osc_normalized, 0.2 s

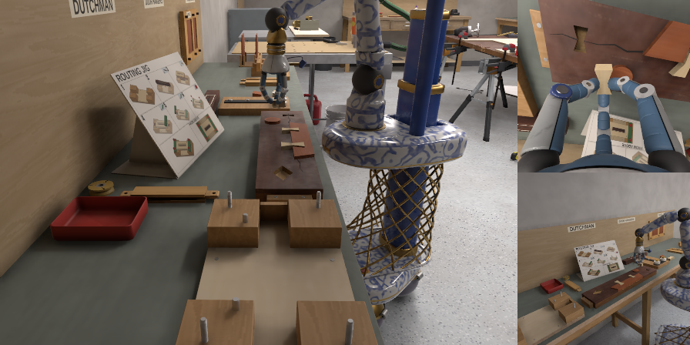R 417 16 113, 1 0 -100, 62 79 1, 12, tips 0 -14 146, 13 7 146, -12 7 146. Base. Camera 873 1325 444, -27 -88 -40, -96 29 -1

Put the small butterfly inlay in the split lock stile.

[-0.212, -0.138, -0.068, -0.001, -0.001, -0.174, 1.00, 0.000, 0.000, 0.000, 0.000, 0.000, 0.000, 0.000, 0.000, 0.000, 0.000, 0.000, 0.000]
